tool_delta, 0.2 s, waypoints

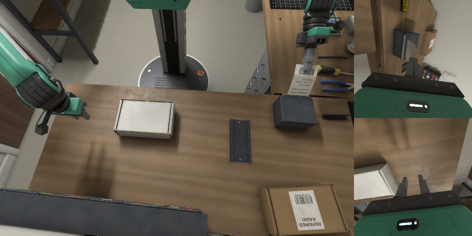R -379 628 282, 1 100 9, -100 0 10, 30. L 427 586 434, -8 58 -81, -6 -82 -57, 0. Base. Camera 752, -5 92 39, 100 5 0

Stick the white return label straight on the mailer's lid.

R500500500 L495518480500500500500 B500500500
